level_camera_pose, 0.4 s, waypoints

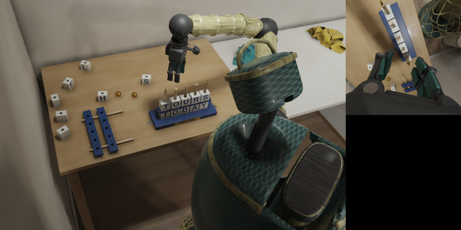R 71 897 1039, 0 100 0, -32 0 -95, 56. Base. Camera 1178, 5 75 67, 100 -6 0
R518724510500600500468500405056 B500500500

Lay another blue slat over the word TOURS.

R504731505499600500413499450056
